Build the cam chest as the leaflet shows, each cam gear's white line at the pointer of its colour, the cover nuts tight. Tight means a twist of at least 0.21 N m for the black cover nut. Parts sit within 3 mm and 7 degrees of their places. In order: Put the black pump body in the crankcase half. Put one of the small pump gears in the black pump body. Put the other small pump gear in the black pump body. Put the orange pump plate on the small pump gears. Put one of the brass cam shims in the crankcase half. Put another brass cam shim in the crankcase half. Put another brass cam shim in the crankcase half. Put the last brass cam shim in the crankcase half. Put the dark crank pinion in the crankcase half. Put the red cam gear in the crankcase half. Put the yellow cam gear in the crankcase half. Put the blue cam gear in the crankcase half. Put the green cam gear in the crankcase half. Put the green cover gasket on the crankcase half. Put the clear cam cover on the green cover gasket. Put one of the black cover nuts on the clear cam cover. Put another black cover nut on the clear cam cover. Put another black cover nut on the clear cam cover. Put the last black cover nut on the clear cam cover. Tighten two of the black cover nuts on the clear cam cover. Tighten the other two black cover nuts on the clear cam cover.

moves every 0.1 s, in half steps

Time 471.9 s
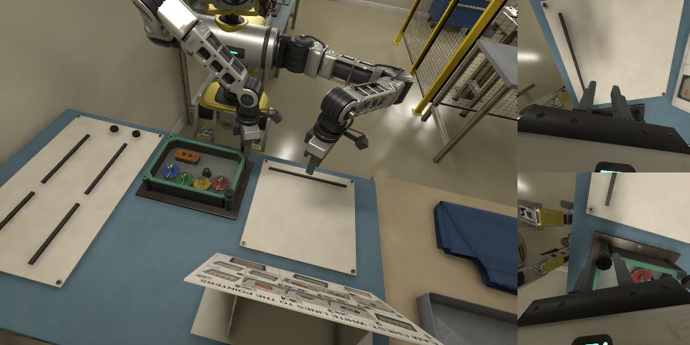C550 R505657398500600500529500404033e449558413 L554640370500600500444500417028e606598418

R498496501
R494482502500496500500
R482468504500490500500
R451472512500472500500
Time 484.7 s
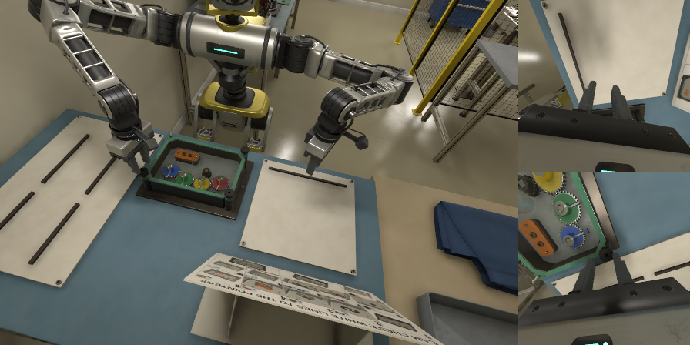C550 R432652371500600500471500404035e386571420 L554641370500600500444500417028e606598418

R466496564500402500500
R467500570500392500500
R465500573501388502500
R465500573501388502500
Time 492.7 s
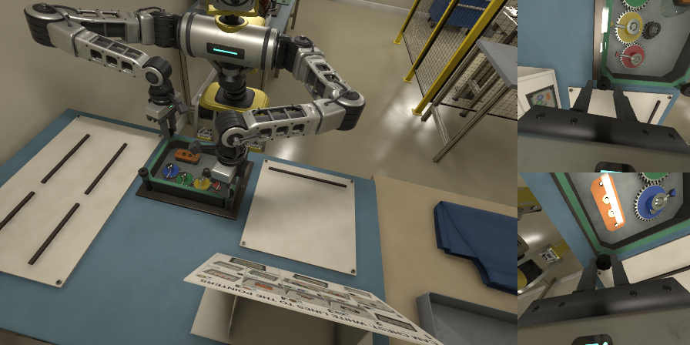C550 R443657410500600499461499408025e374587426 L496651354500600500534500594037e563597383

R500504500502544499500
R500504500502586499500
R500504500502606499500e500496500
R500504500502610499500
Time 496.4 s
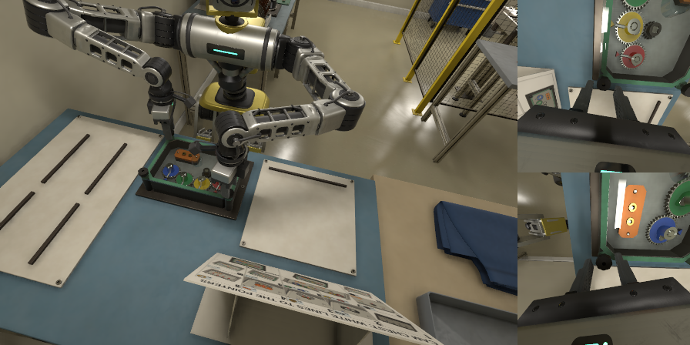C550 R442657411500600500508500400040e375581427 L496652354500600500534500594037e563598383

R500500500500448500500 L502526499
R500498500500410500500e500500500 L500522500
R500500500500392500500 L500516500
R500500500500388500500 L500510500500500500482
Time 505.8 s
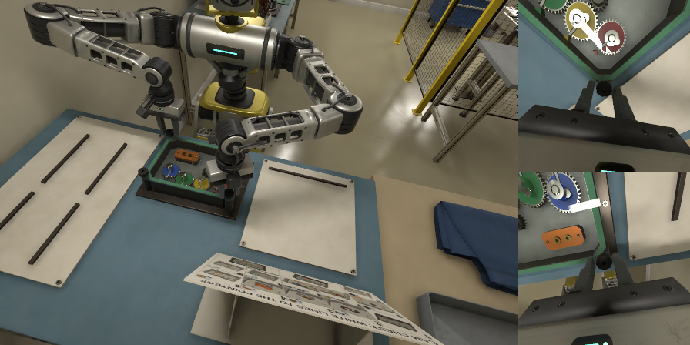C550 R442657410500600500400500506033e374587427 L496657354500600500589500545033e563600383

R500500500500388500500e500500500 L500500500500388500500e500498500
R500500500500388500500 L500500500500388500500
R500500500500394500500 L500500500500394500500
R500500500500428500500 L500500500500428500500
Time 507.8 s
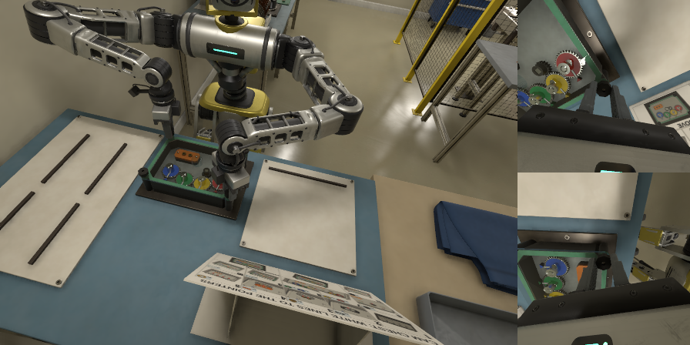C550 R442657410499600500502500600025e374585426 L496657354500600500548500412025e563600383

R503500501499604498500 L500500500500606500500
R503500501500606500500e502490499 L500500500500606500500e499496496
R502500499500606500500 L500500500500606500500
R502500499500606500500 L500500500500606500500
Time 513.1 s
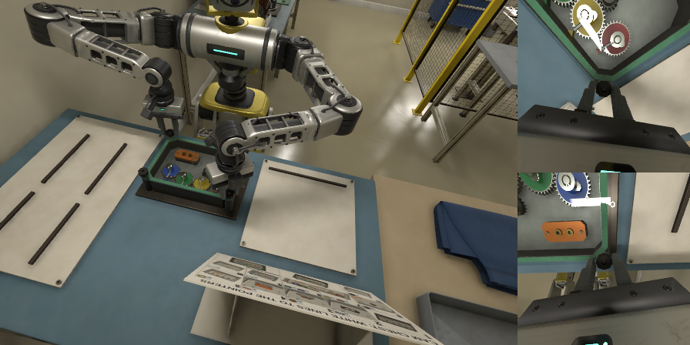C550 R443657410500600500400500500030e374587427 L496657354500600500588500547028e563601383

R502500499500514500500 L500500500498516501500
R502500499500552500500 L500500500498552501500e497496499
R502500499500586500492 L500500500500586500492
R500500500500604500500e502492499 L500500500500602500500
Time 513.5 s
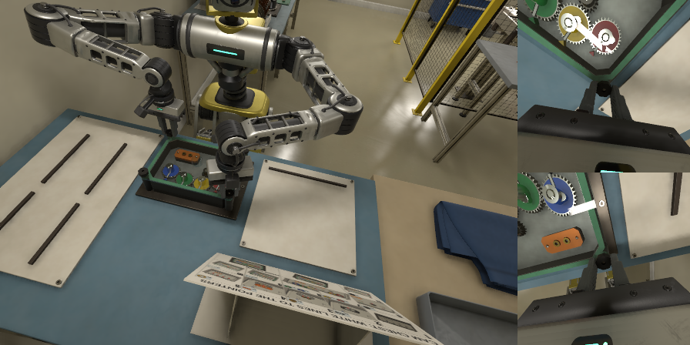C550 R442657410500600500405500532025e374587427 L496657354500600500599500515025e563600383

R500500500500606500500 L500500500500604500500
R500500500500606500500 L500500500500604500500
R500500500500606500500e502498499 L500500500500604500500
R500500500500606500500 L500500500500606500500
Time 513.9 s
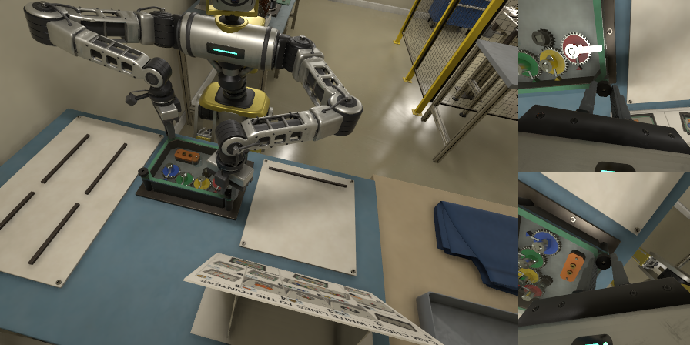C550 R442657410500600500456500590025e374586426 L496657354500600500582500442025e563601383

R500500500500606500500e503490501 L500500500500606500500e500496500
R500500500500604500500 L500500500500604500500
R500500500500604500500 L500500500500604500500
R500500500500606500500 L500500500500606500500
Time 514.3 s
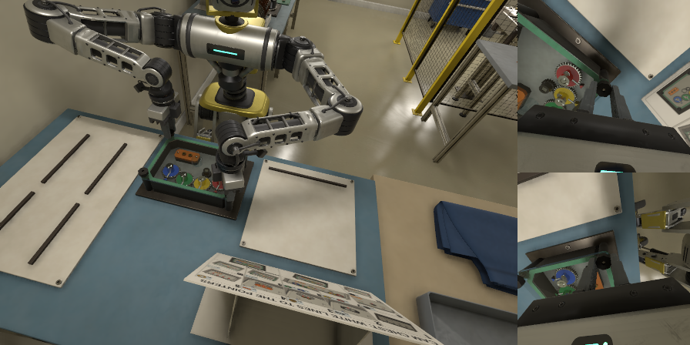C550 R442657410500600500522500598025e374585427 L496657354500600500527500404025e563601383

R500500500500606500500e502494499 L500500500500606500500e500496500
R501500502500604500500 L500500500500604500500
R501500502500604500500 L500500500500604500500
R501500502500606500500e500496500 L500500500500604500500
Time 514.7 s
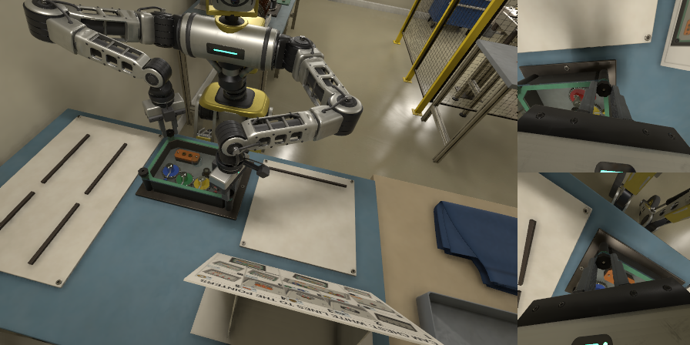C550 R442657410500600500589500546025e374584426 L496657354500600500444500417025e563601383

R501500502500606500500 L500500500500606500500
R501500502500604500500 L500500500500606500500
R501500502500604500500e503492501 L499500498500604500500e500496500
R501500502500606500500 L499500498498604501500
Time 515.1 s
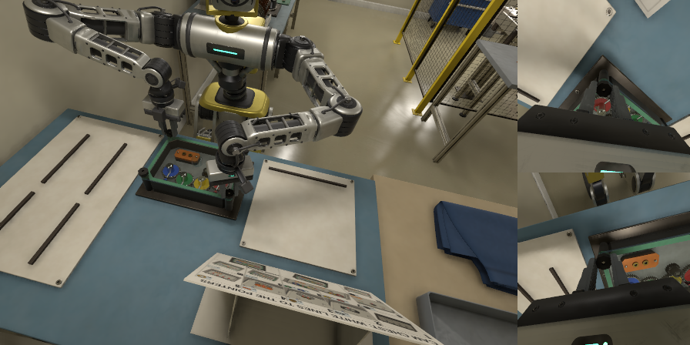C550 R442657410500600500598500480025e375583427 L496657355500600501404500471025e563601383

R503500501500606500500 L499500498498606501500
R503500501500604500500e501496497 L499500498498606501500
R503500501500604500500 L499500498500604500500
R503500501499606498500e503492501 L499500498500604500500
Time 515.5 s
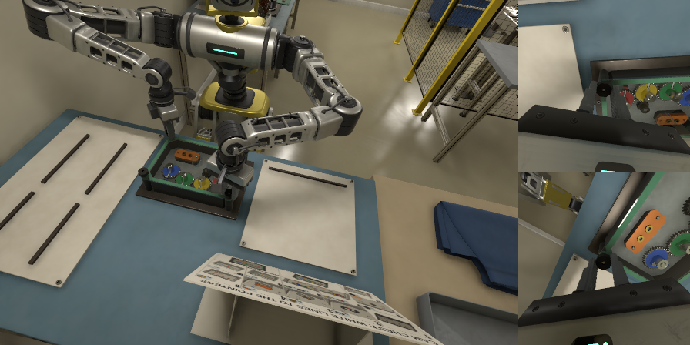C550 R442657410499600500547500412025e375582426 L496657355500600500416500555025e562601383

R503500501499598498500 L499500498498598501500
R503500501500562500500 L499500498499562503500
L499500498501524502500
hold
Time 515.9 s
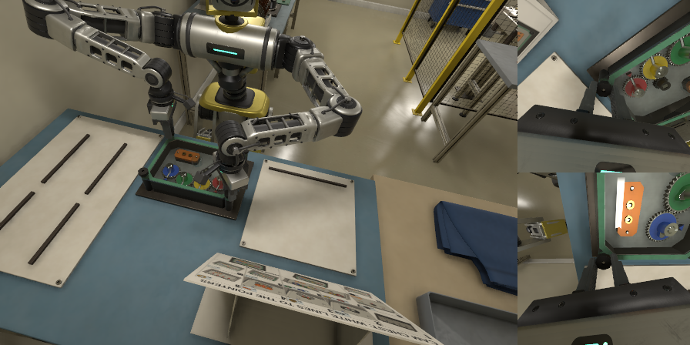C550 R442658410499600500502500400025e375582427 L496657354500600500450500587025e563602383

hold
R503500501499496498514 L499500498500494500515
R503500501499486498508 L499500498500484500508e502494499
R502500499500450500500 L500500500500450500500
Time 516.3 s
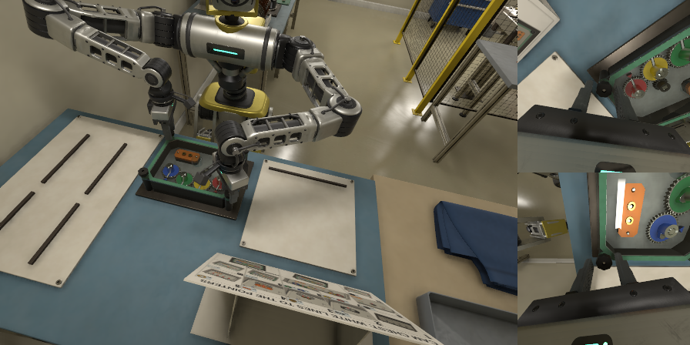C550 R442658411500600500505500400039e375582427 L496657354500600500447500585033e562601383

R500500500500416500500 L501500502500416500500
R500500500500400500500e500502500 L501500502500400500500e503498501
R500500500500396500500 L500500500500396500500
R500500500500394500500 L500500500500396500500
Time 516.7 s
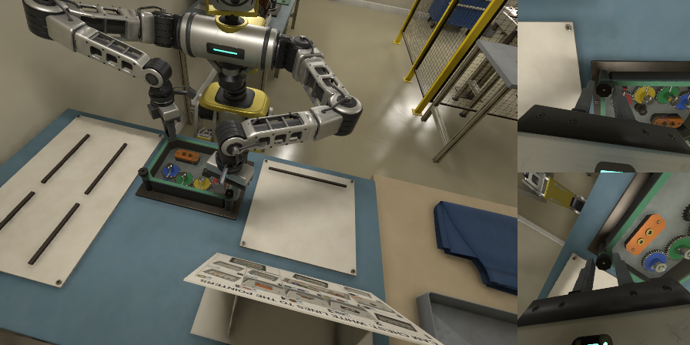C550 R443657410500600500567500426033e375583426 L496657354500600500405500532033e563601383

R500500500500396500500e498504501 L500502500500396500500e500498500
R499500498500396500500 L500500500500396500500
R500500500500396500500 L500498500500396500500
R500500500499396498500e499500503 L500500500500396500500
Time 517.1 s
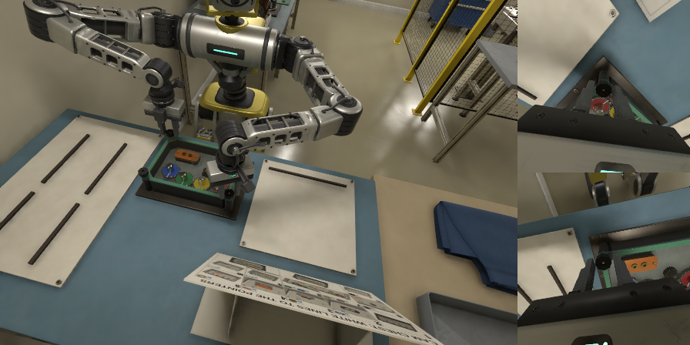C550 R442657410500600500600500494033e375584426 L496657354500600500410500457033e563601383

R500500500499396498500 L500500500500396500500
R500500500500396500500e498500501 L500500500500396500500e500494500
R500500500500396500500 L500500500500396500500
R500500500500396500500 L500500500500396500500
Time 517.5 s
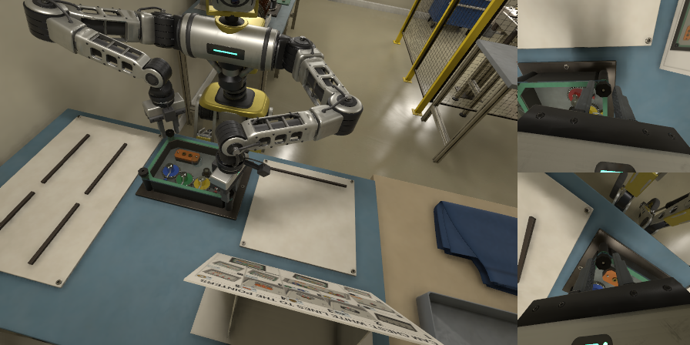C550 R442657410500600500576500565033e375584427 L496657354500600500465500406033e563601383

R500500500500396500500 L500500500500396500500
R500500500500396500500e499504498 L500500500500396500500e500498500
R500500500500396500500 L500500500500396500500
R500500500500396500500e498500501 L498500501500396500500
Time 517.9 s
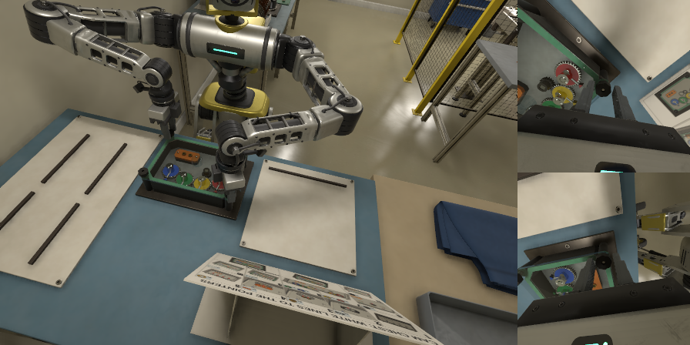C550 R442657410500600500509500600033e374585426 L496657354500600500540500408033e563601383

R500500500500396500500e500500500 L500502500500396500500e500496500
R500500500500396500500 L500500500500396500500
R500500500500396500500 L500500500500396500500
R500500500500396500500e499500503 L500500500501396502500
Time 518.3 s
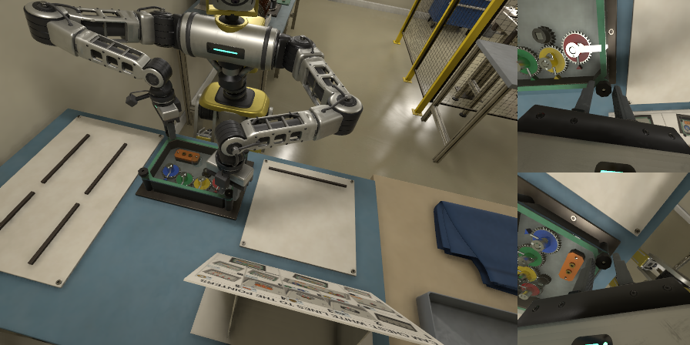C550 R442658410500600500437500578033e374586426 L496657354500600500593500462033e562601383

R500500500500396500500e501494502 L500500500501396502500e502496499
R500500500500396500500 L501500502500396500500
R500500500500402500500 L500498500500402500500
R500502500500434500500 L500500500500432500500
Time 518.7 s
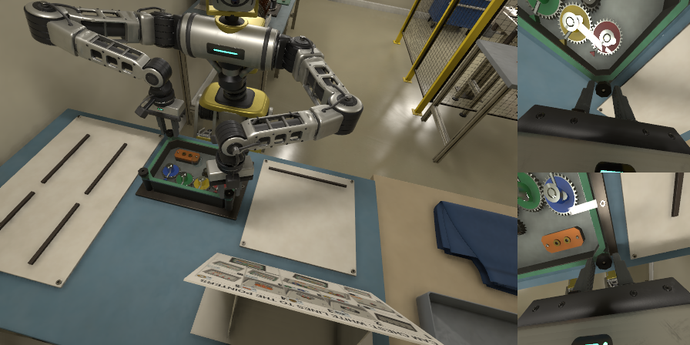C550 R442658410500600500401500513033e374586426 L496657355500600500593500536033e563600383

R500500500500468500486 L499500498500468500486
R500500500500494500500 L500502500500496500500
R500500500500514500500 L500500500500514500500
R502500499500550500500 L500500500500552500500
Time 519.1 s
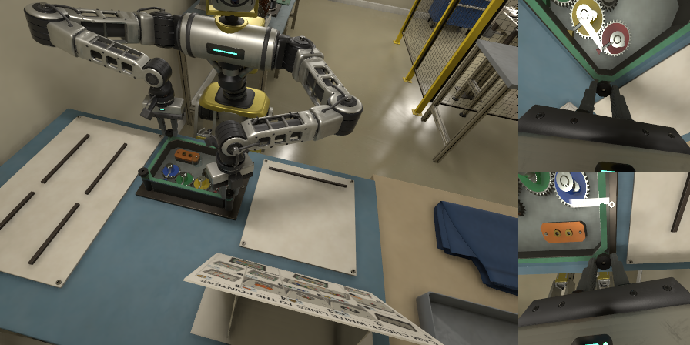C550 R442658410500600500400500504025e374587426 L496657354500600500589500545025e563601383

R502500499500586500500e502494499 L500500500500588500492e501496497
R500500500500602500492 L500500500500604500500
R500500500500606500500 L500500500500606500500
R500500500500604500500e500496500 L500500500500606500500
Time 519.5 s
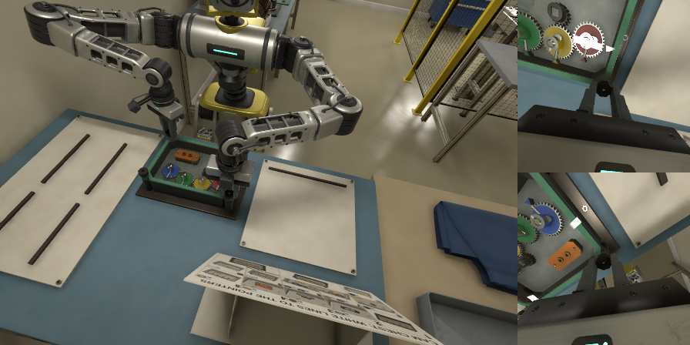C550 R442658410500600500425500566025e374586426 L496657354500600500597500476025e563601383

R500500500500604500500 L500500500500606500500
R500500500500604500500 L500500500500606500500e500496500
R500500500500604500500 L500500500500606500500
R500500500500604500500e500496500 L500500500500606500500
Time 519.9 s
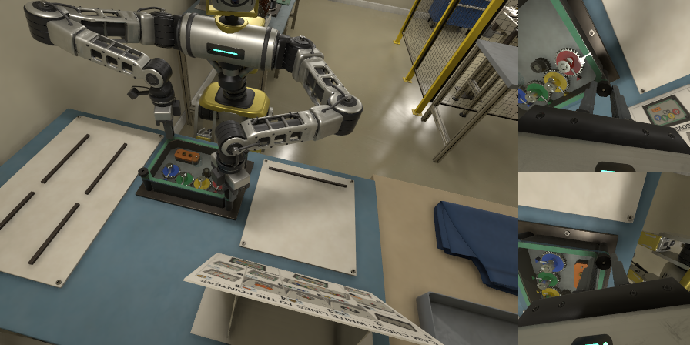C550 R442658410500600500492500600025e374586426 L496657354500600500552500415025e563601383

R500500500500604500500 L500500500500606500500
R500500500500604500500e501490502 L500500500500608500500
R500500500500604500500 L500500500500608500500
R501500502500602500500 L500500500500606500500e500496500
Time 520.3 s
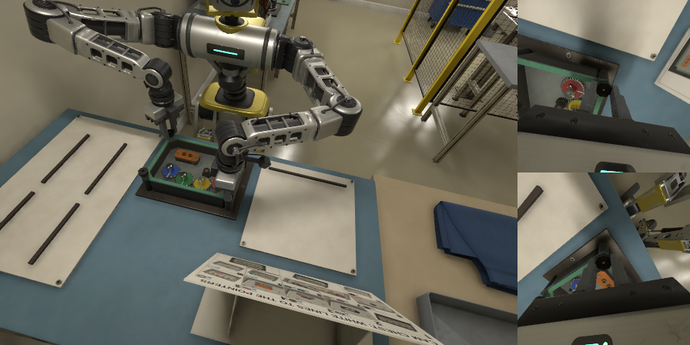C550 R442658410500600500556500583025e375584426 L496657354500600500485500401025e563601383

R501500502500602500500 L500500500500606500500
R501500502500604500500 L500500500500606500500
R501500502500604500500e502494499 L500500500500606500500
R501500502500604500500 L500500500500606500500
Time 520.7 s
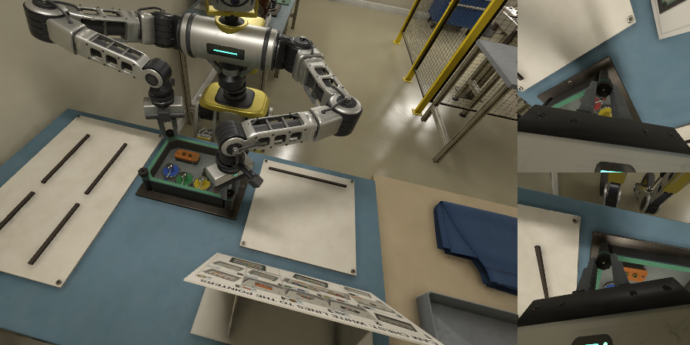C550 R442658410500600500598500521025e375584426 L496657354500600500420500440025e563601383

R501500502500604500500 L499500498500608500500
R501500502500604500500e503494501 L499500498500608500500e500496500
R501498502500600500500 L499500498500604500500
R503498501500588500500 L499500498500590500500
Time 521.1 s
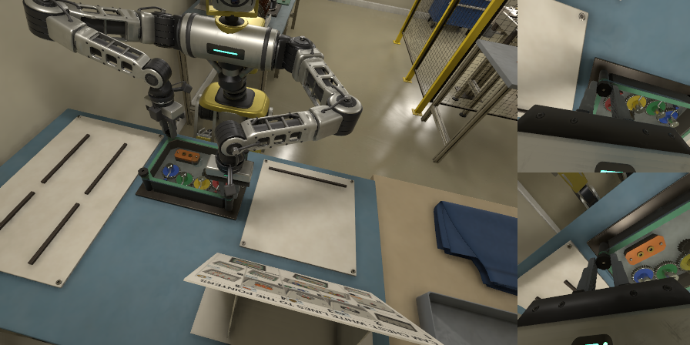C550 R442658410500600500585500448025e375583427 L496657355500600500401500514025e562601383

R503498501500574500500 L499500498501574502500
R503498501500556500500 L499500498501556502500
R503498501500540500500 L499500498499540503500
R503498501500524500500 L499500498498524501500
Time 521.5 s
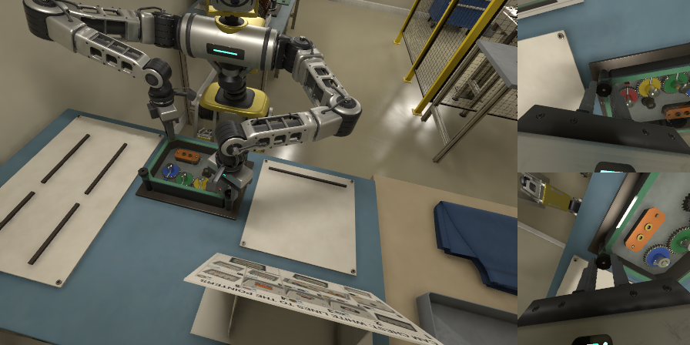C550 R442658410500600500550500413025e375583427 L496657354500600500420500560025e563602383

hold
hold
R503498501499502498515 L499500498500504500514
R503498501499502498511 L499500498500504500511
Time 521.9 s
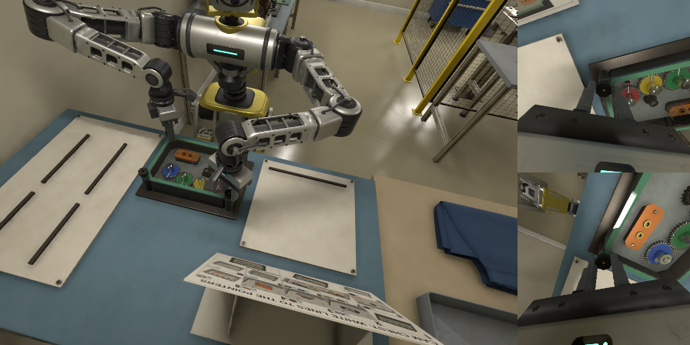C550 R442658410500600500547500411027e375583427 L496657354500600500423500564039e562602383

hold
hold
R499496498 L501496502500498500500
R499480498500496500500 L501480502500494500500e503482503
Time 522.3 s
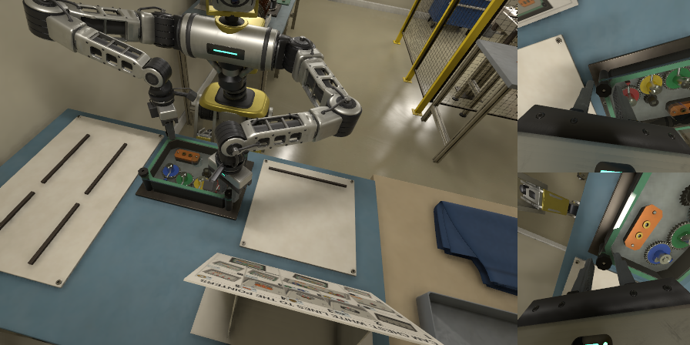C550 R442657410500600500546500411036e375583427 L496657354500600500423500564036e562602383

R499466496500486500500 L502464506500486500500
R497466486500456500500 L504468516500456500500
R495478474501424502500 L504480528500424500500
R494490466501404502500e503502497 L507490536500402500500
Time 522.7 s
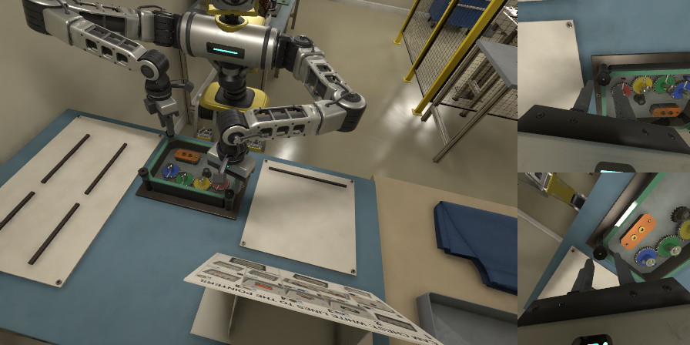C550 R442651407500600500571500430036e374581428 L497651358500600500407500537036e564598383

R493496464500394500500e501506497 L508496540500394500500e520492507
R493498464500388500500e500510496 L508500540500390500500e518492508
R493500464500388500500e502512493 L508500540500388500500e517494506
R493502464500388500500e502512493 L508500540502388499500e517496504
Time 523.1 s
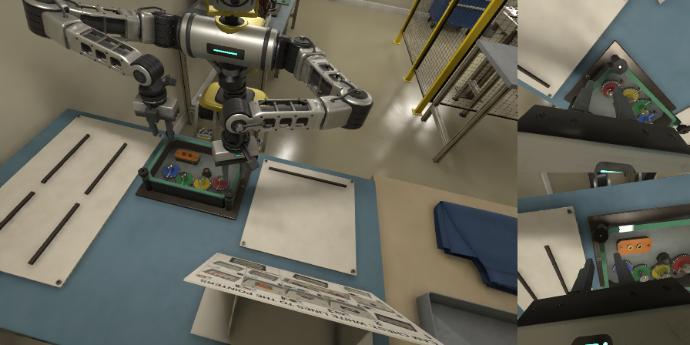C550 R440650400500600500600500502036e375583427 L499651366500600500409500459036e569597385

R493500464500388500500e502510493 L508500540502388499500e517494504
R492500462500388500500e504510492 L507500540500388500500e516496503
R492500462500388500500e502510493 L507500540500388500500e517496504
R493500464500388500500e504512492 L508500540500388500500e514494503
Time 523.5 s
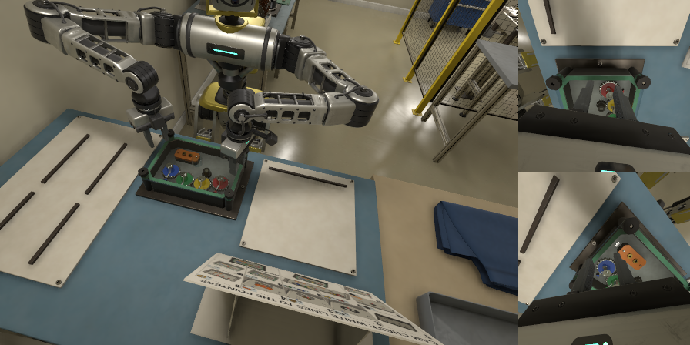C550 R439650392500600501566500575036e376585425 L500651375500600500468500405036e572596386

R493500464499388498500e505510492 L508500540500388500504e513494506
R492500462499388498500 L508500540502388499500e513494506
R492500462498388501504 L508500540503388501497e511494507
R493500464498388501500 L508500540500388500500e508492505
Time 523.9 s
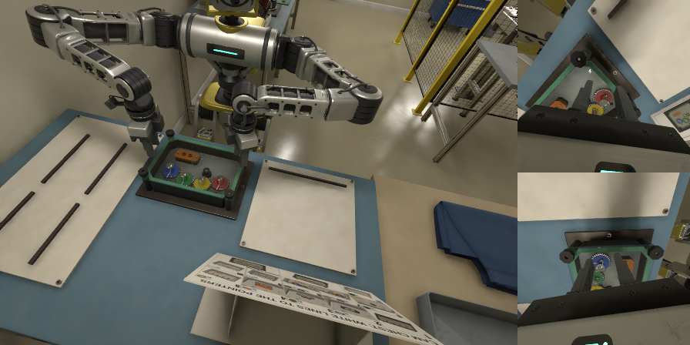C550 R437650384500600500490500599040e377587423 L502651383500600500548500412037e574594388

R493500464500388500497 L507500540500388500500
R493500464500388500500 L507500540501388502500
R493502464500388500500 L508500540501390502500
R493500464500388500500 L507500536502400499500
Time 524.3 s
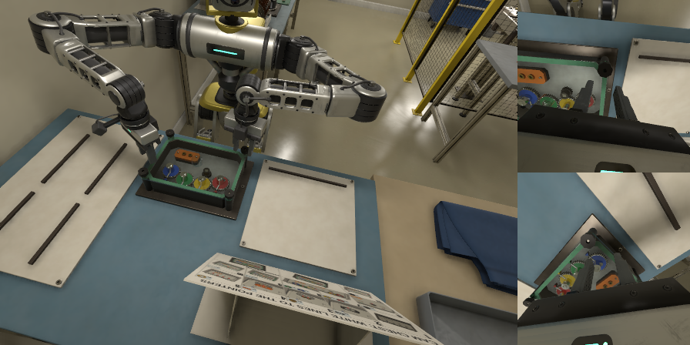C550 R436650376500600500420500560037e379590420 L504651392500600499597500475037e576594389

R493500464500390500500e510504488 L506500532502412499500e503488503
R494500466498398501500e511500489 L505500524500436500500
R496500472498410501500 L503500514500458500500
R497500480500434500500 L501500508500478500500
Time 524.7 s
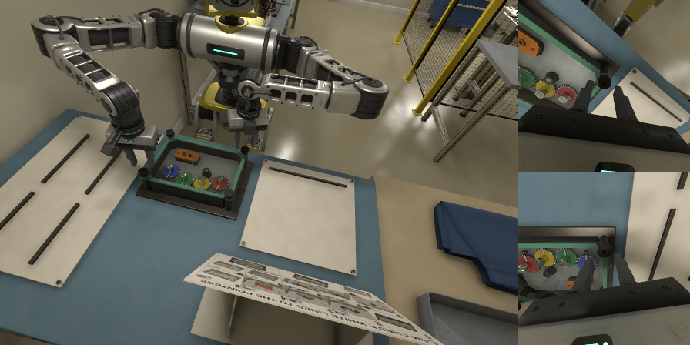C550 R434650369500600500401500490037e381591418 L505651397500600500597500525037e576592389

R497500486500458500500 L501500502500490500500
R497500493500478500500
R499500496500490500500 L500500500
hold
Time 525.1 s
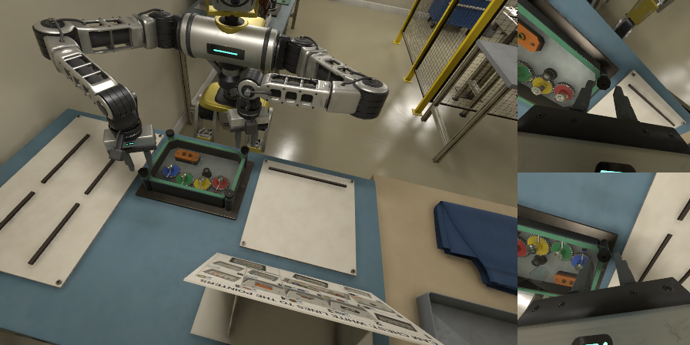C550 R434650367500600500405500469037e382592417 L505651398500600500596500529037e577592389

hold
hold
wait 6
R500514500 L500502500500484500500
R500524500 L500504500500466500500
